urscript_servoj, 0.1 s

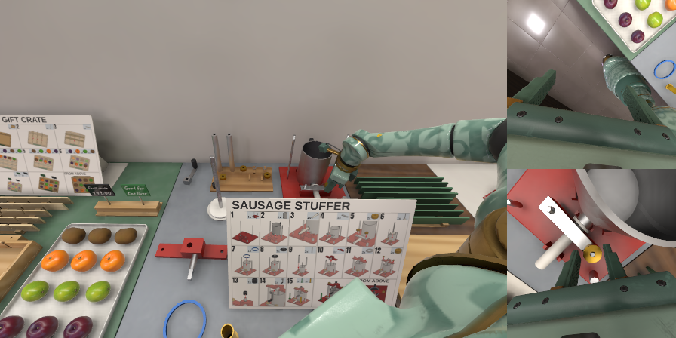R joints 84 80 -114 91 -110 52 -31, 410 -524 74, 22 0 -98, 52 -85 12, 37. L joints 135 96 -110 124 152 -139 84, 301 443 342, 1 0 -100, 0 -100 0, 110. Torso joints 403. Base. Camera 116 -40 624, 63 -36 -69, -49 -87 0
servoj([1.4700, 1.3933, -1.9834, 1.5808, -1.9208, 0.9042, -0.5450]) # right
rq_move(168) # right
servoj([2.3587, 1.6700, -1.9261, 2.1603, 2.6524, -2.4316, 1.4601]) # left
rq_move(0) # left
set_torso([0.403])
set_base([0.000, 0.000, 0.0000])

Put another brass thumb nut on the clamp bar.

servoj([1.4782, 1.4027, -1.9803, 1.5912, -1.9291, 0.9179, -0.5465]) # right
servoj([2.3588, 1.6709, -1.9260, 2.1602, 2.6525, -2.4322, 1.4596]) # left
set_base([0.000, 0.000, -0.0001])
